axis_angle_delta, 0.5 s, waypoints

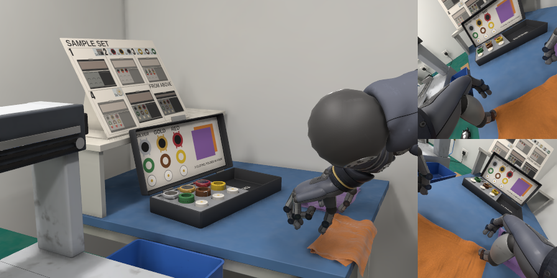R 550 -16 43, 11 18 -98, 95 26 15, 33, tips 15 23 124, 24 70 126, 7 71 125, -10 40 66, -21 39 60. L 496 177 61, 12 -11 -99, -96 -26 -9, 36, tips 15 -21 124, 24 -72 125, 6 -73 125, -10 -40 66, -22 -39 59. Base. Camera 27 961 432, 69 -70 -20, -71 -70 0

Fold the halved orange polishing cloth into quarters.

right position: -1.2 -0.4 2.3; rotation: 0.17 -0.99 0.00 10.1; gripper: 4.1; thumb: 0.0 -0.3 0.0; index: 0.0 0.4 0.0; middle: 0.0 0.3 0.0; ring: 0.0 0.0 0.0; little: 0.0 0.0 0.0
left position: 0.0 0.0 0.0; rotation: 0.98 0.03 0.21 0.1; gripper: 3.6; thumb: 0.0 0.0 0.0; index: 0.0 0.0 0.0; middle: 0.0 0.0 0.0; ring: 0.0 0.0 0.0; little: 0.1 0.0 -0.1
base: 0.0 0.0 0.0
